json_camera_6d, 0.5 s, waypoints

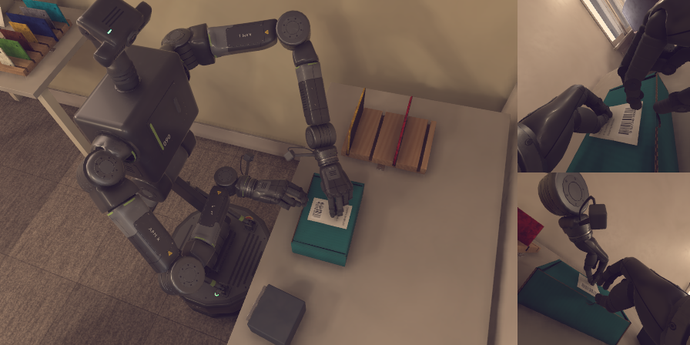R 120 85 1220, 79 52 32, 51 -28 -81, 14, tips 15 32 124, 24 61 125, 7 61 125, -10 40 66, -21 39 59. L 219 112 1211, 22 85 48, -13 -46 88, 0, tips 15 -49 122, 24 -50 125, 6 -51 125, -10 -43 56, -22 -42 51. Base. Camera 1174, -12 -54 -83
{"right": {"position": [0.120, 0.085, 1.220], "rotation": [0.328, -0.810, 0.487, 0.514, -0.280, -0.811], "gripper": 0.014, "thumb": [0.015, 0.032, 0.124], "index": [0.024, 0.061, 0.125], "middle": [0.007, 0.061, 0.125], "ring": [-0.010, 0.040, 0.066], "little": [-0.021, 0.039, 0.059]}, "left": {"position": [0.219, 0.112, 1.211], "rotation": [-0.967, 0.255, -0.009, -0.130, -0.462, 0.877], "gripper": 0.000, "thumb": [0.015, -0.049, 0.122], "index": [0.024, -0.050, 0.125], "middle": [0.006, -0.051, 0.125], "ring": [-0.010, -0.043, 0.056], "little": [-0.022, -0.042, 0.051]}, "base": [0.000, 0.000, 0.000]}

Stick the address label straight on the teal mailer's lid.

{"right": {"position": [0.069, 0.128, 1.153], "rotation": [0.326, -0.810, 0.486, 0.596, -0.223, -0.771], "gripper": 0.050, "thumb": [0.015, 0.015, 0.124], "index": [0.024, 0.078, 0.125], "middle": [0.007, 0.078, 0.125], "ring": [-0.010, 0.040, 0.066], "little": [-0.021, 0.039, 0.059]}, "left": {"position": [0.185, 0.099, 1.210], "rotation": [-0.967, 0.253, -0.015, -0.140, -0.482, 0.865], "gripper": 0.000, "thumb": [0.017, -0.061, 0.116], "index": [0.021, -0.040, 0.121], "middle": [0.005, -0.041, 0.119], "ring": [-0.010, -0.042, 0.057], "little": [-0.021, -0.041, 0.052]}, "base": [0.000, 0.000, 0.000]}
